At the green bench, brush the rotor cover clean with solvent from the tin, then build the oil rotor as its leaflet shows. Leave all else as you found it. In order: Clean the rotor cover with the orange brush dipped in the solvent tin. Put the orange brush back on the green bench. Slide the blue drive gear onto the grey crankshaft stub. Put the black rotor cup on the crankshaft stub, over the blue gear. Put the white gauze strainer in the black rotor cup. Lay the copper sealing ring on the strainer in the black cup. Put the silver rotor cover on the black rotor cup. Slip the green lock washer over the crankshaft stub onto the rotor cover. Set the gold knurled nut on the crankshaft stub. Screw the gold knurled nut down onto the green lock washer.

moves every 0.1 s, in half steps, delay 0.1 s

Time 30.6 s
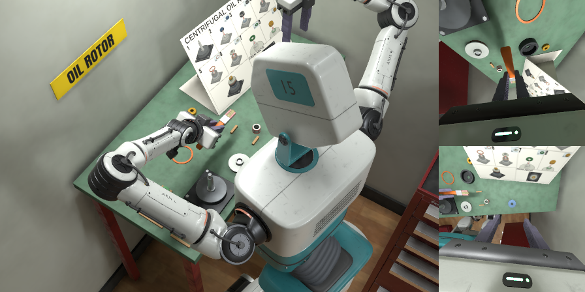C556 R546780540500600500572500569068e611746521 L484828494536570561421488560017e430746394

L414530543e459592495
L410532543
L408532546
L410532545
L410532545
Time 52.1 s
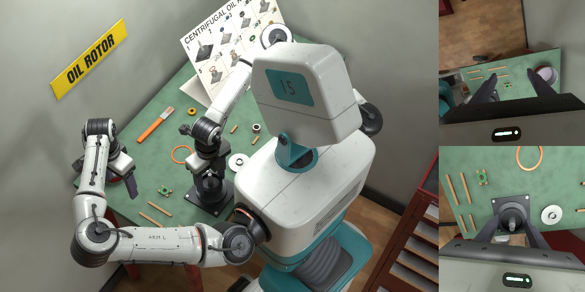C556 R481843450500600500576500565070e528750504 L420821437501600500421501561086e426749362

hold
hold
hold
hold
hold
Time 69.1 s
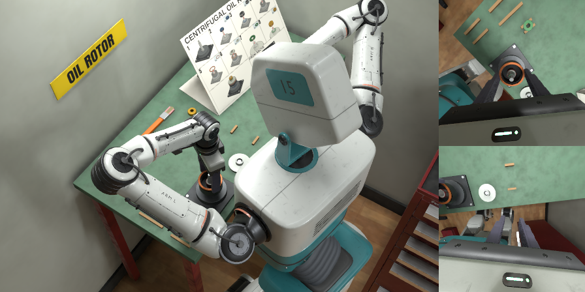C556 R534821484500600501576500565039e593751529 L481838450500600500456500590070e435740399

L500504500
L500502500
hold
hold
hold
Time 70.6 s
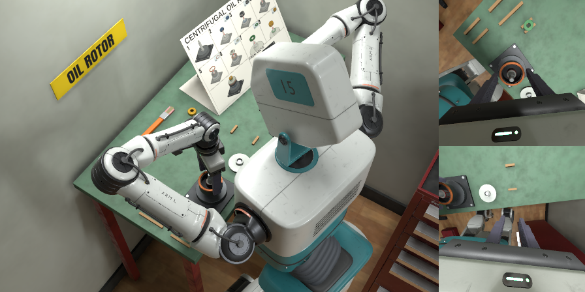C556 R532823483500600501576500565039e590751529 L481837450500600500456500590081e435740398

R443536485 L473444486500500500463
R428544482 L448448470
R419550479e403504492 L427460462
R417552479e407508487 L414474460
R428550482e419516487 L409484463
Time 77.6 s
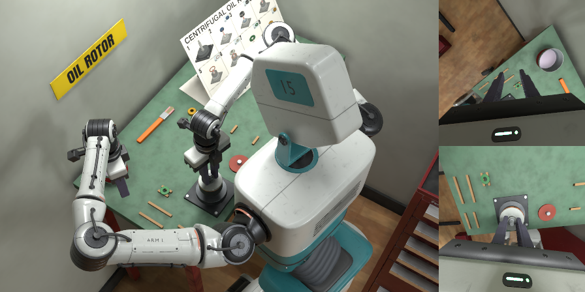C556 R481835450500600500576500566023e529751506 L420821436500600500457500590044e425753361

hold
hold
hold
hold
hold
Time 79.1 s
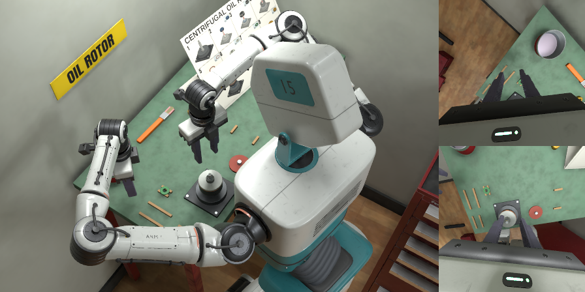C556 R478816464500600500582500557045e538745511 L427828441500600500484500599044e424754367

R478510601502530500500 L529524517500534500500
R478510599502528500500e519510519 L529524517500534500500e500500522
R478510599502528500500 L527526518500534500500e500498524
R478508599500530502500 L529524517500534500500
R478510599500530502500 L529524517500534498500
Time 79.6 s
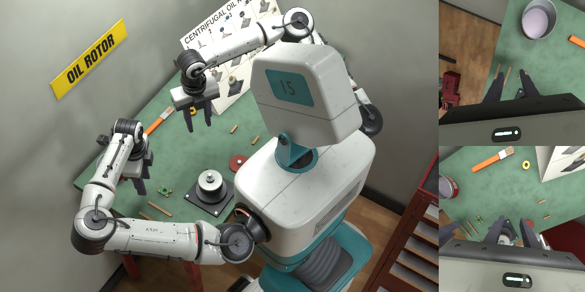C556 R472818491501600500595500532045e543749517 L434835446499600500517500599044e423754373

R478510601502528500500 L527526518500534498500
R478510599502528500500 L527526518502534500500
R478508597502530500500 L529526517502534500500
R481508590502526500500 L527528516500530500500
R483506578502522502500 L520534513500524500500
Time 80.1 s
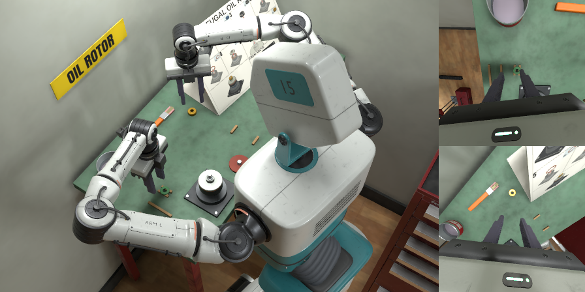C556 R466820518501600499600499504045e540755518 L442842450500600500547500588044e422757381

R486506559502518502500 L516534510500516500500
R492504538502512500500 L507528505500508500500
R495502519 L502518502
R497500509500502502500 L500508500
L500502498
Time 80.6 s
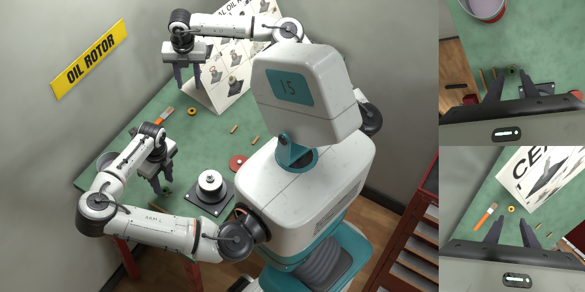C556 R464821530501600500600499493045e538758517 L445849452500600500556500583044e422760384

hold
hold
hold
L500506502
L500512502e501498506
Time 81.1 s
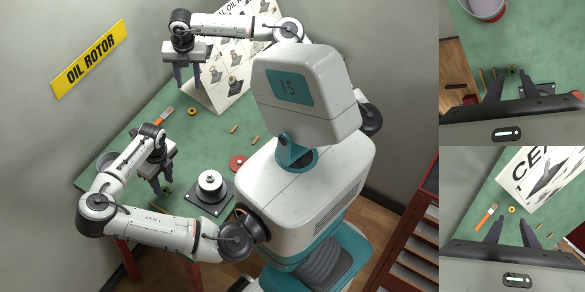C556 R464821530500600500600500493045e538758517 L445849452500600500556500583044e422760384

L502522502
L502526502
L500524500
L498516500
hold
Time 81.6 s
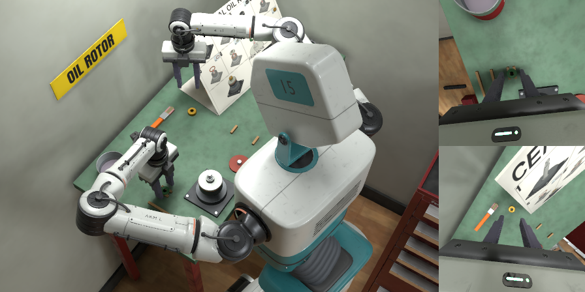C556 R464821530500600500600500493045e538758517 L445855452500600500556500583044e422762386

hold
L502500500500500500460
L500500500500500500460
L500500500500500500460
L500500500500500500466
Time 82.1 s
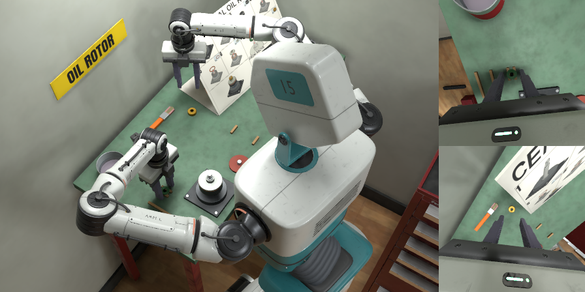C556 R464821530500600500600500493045e538758517 L445855452500600500556500583029e422762386

hold
hold
hold
hold
hold
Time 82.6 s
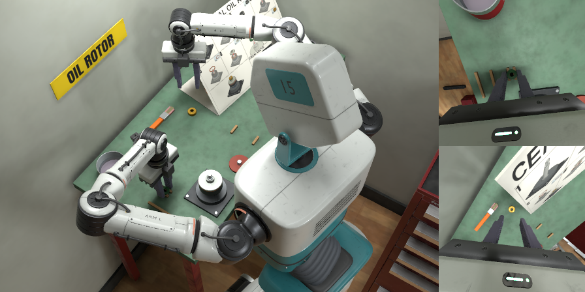C556 R464821530500600500600500493045e538758517 L445855452500600500556500583029e422762386

L500490500
L502476500
L510456498
L523440494
L545430488e513458494
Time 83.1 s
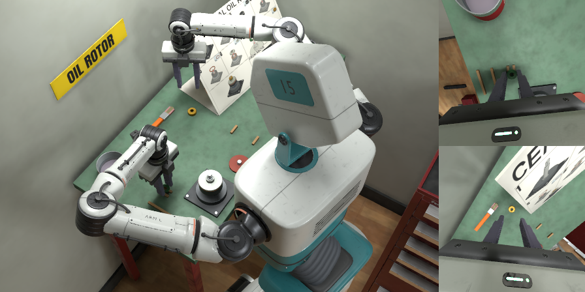C556 R464821530500600500600500493045e538758517 L447848452500600500556500583029e422759384

L566428483
L576428481
L578432481
L581436486
L582444494
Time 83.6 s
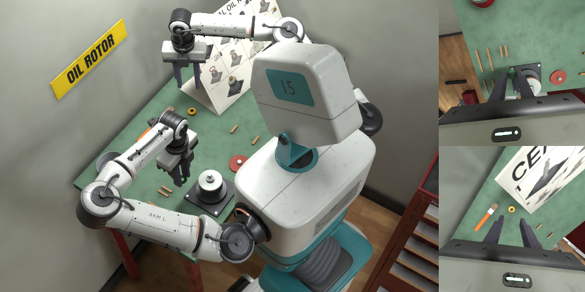C556 R464821530500600500600500493045e538758517 L465829447499600500556500583029e428746385

L577470510e527464542
L564498522e527476552
R500500500 L539514518
L515520508
L502514502
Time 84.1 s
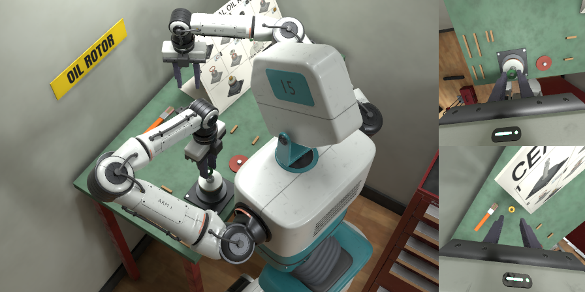C556 R464821530500600500600500493045e538758517 L481825450499600499556501583029e433741396

L500506500
hold
hold
hold
L500506500
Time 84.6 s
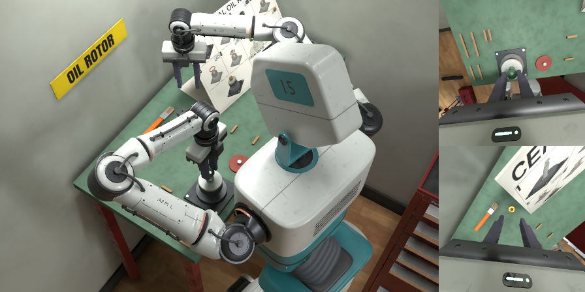C556 R464821530500600500600500493045e538758517 L481827450500600500556500583029e433742396

L500512502
L500516502
L500518500
L500520500502500500500
L500518500
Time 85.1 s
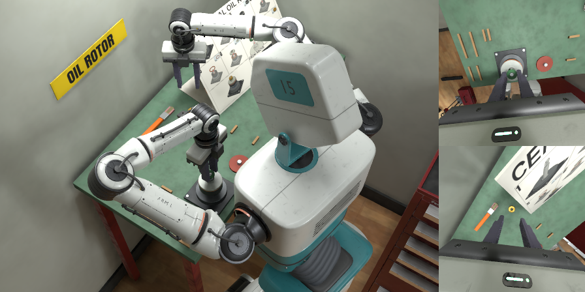C556 R464821530500600500600500493045e538758517 L481831450500600500556500583029e432744397

L500516500
L500514500
L500508500
hold
hold
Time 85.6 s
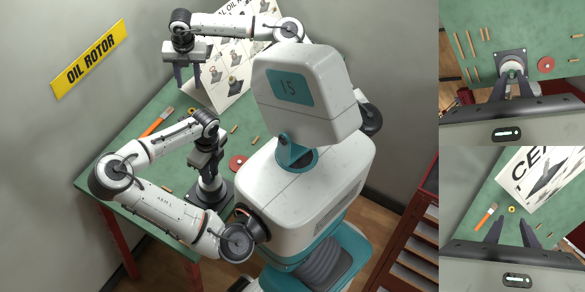C556 R464821530500600500600500493045e538758517 L481834450500600500556500583029e432745398

hold
hold
R500508500500502500500 L500502500500500500510
R500520500500506500500 L500500500
R500538500500512500500 L500492500
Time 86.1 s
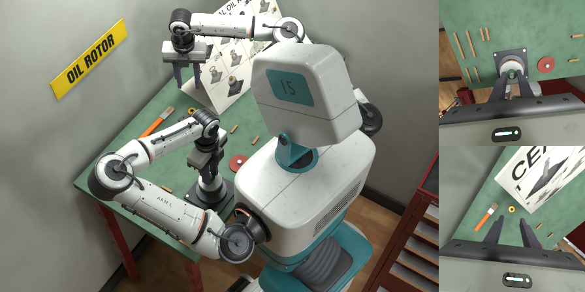C556 R464823529500600500600500491045e538759517 L481834450500600500556500583029e432745398

R498554500500520500500 L500480500
R500570500500526500500e497524509 L498458500
R500578500500526500500e495526507 L492442499
R500574500500522500500 L466444493
R500562498500514500500 L437456484
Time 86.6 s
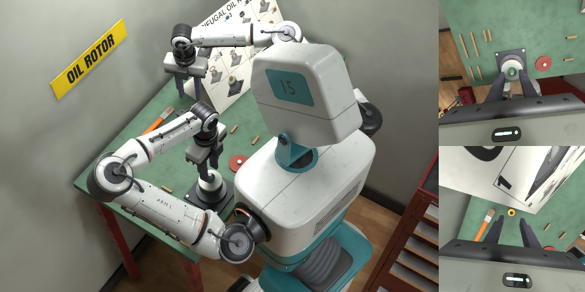C556 R464840530500600500596500472045e537766519 L480824450500600501556500583039e432742392

R500542498 L414476480e478514431
R500526500500502500500 L403494478
L401502478
L401506476
R500500500 L401506478
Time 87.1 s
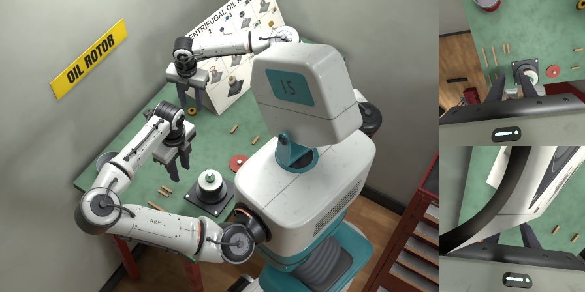C556 R464848530500600500594500467045e537769520 L455820444501600501556499583039e425749373

L401504478498500502500e492524455
L401504478e496520462
L403504478e496520466
L416504482e498516476
L431504485
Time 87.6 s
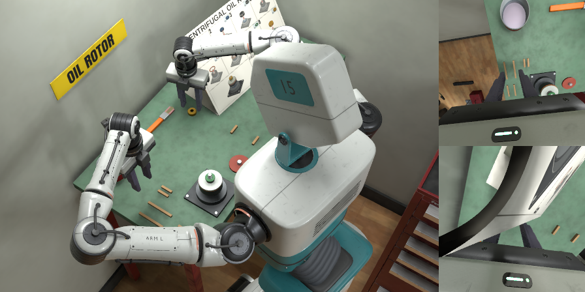C556 R464848530500600500594500467045e537769520 L429821438501600500556500583039e424756363

L452502490
L472502492
L488500498
hold
hold
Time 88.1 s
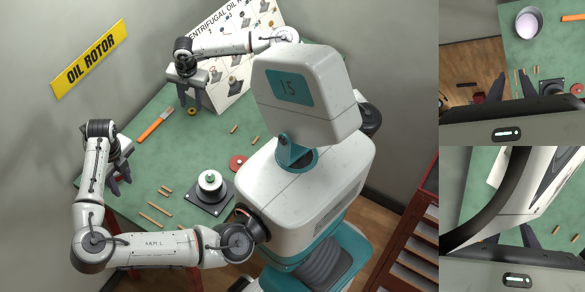C556 R464848530500600500594500467045e537769520 L420821436500600500556500583039e424757361

L500500500
R500500500502500500500
R498496500506500499500
R498490502512500496500
R498488502517500493500
